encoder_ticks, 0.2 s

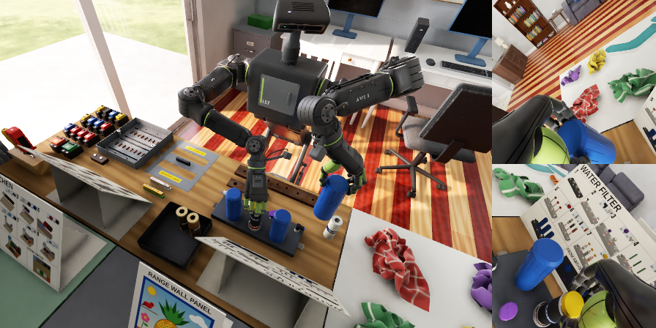R joints 90 6 -98 92 -125 64 -113, 485 117 161, 0 -1 -100, 87 49 0, 36, tips 15 21 124, 21 72 125, 4 73 125, -12 66 122, -28 68 109. L joints 139 30 -133 81 105 -110 130, 488 320 401, 0 -1 -100, 18 -98 1, 51, tips 15 -15 124, 20 -81 126, 4 -82 125, -12 -74 121, -28 -77 109. Torso joints 366. Base. Camera 964 272 891, -63 -28 -72, -46 89 5
3068,2121,931,3096,628,2775,758,36,15,21,124,21,72,125,4,73,125,-12,66,122,-28,68,109,3628,2386,531,2973,3245,794,3525,51,15,-15,124,20,-81,126,4,-82,125,-12,-74,121,-28,-77,109,366,0,0,2048

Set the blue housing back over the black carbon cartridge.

3070,2123,932,3098,633,2773,751,52,15,13,124,21,81,125,4,81,125,-12,80,122,-28,80,109,3628,2386,532,2973,3245,793,3525,37,17,-54,112,19,-58,121,4,-67,122,-12,-72,121,-27,-77,109,366,0,0,2048
